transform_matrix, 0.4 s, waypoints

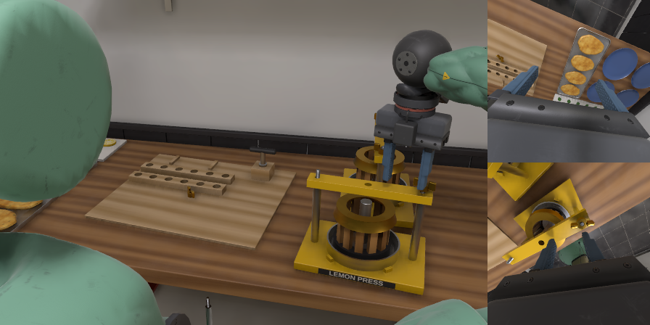R 603 -411 197, 0 0 -100, -47 -88 0, 50. L 697 375 317, 0 0 -100, 0 100 0, 110. Camera -158 -247 582, 89 14 -43, 15 -99 -2
right matrix: 0.884 -0.468 0.000 0.603 -0.468 -0.884 0.002 -0.411 -0.001 -0.002 -1.000 0.197; gripper: 0.050
left matrix: -1.000 0.001 -0.002 0.697 0.001 1.000 0.001 0.375 0.002 0.001 -1.000 0.317; gripper: 0.110

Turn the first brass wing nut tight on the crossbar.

right matrix: 0.914 -0.407 -0.003 0.628 -0.407 -0.914 0.001 -0.405 -0.003 0.000 -1.000 0.197
left matrix: -1.000 0.000 -0.002 0.697 0.000 1.000 0.001 0.375 0.002 0.001 -1.000 0.317
